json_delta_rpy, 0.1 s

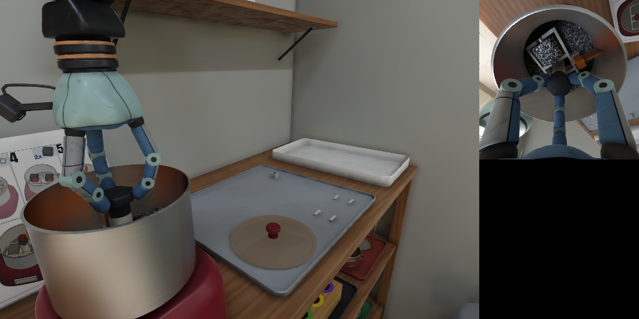R 472 87 237, -1 -1 -100, 29 -96 1, 34, tips 0 -25 146, 22 13 147, -21 13 147. Base. Camera 166 258 385, 52 -79 -33, -84 -54 -2

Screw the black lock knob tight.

{"arm": {"rotation": {"roll": 0.1, "pitch": -0.5, "yaw": -11.2}, "grip": 0.14}}
